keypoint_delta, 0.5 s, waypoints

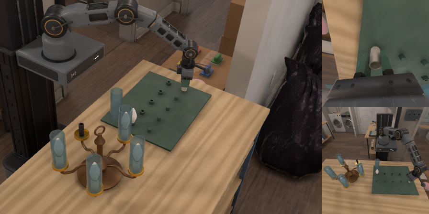R 225 1200 1623, 0 100 0, -3 0 -100, 26. Base. Camera 1259, 6 64 76, 100 -9 0

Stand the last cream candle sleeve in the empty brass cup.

R472425472503500495499499505 B500500500
